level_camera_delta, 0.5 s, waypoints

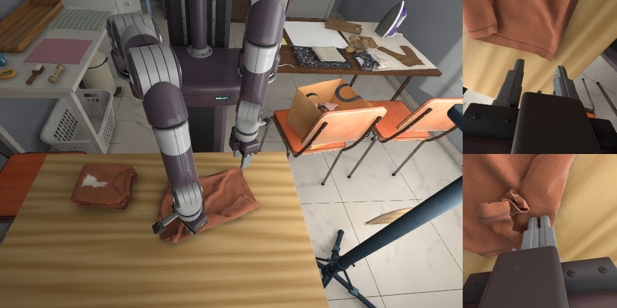R -69 725 284, 0 100 0, 74 0 -67, 5. L 82 640 494, 0 100 -1, -43 1 90, 43. Base. Camera 1528, 6 78 63, 100 -8 0

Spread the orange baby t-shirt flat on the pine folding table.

R500507500499496500503 L500500500
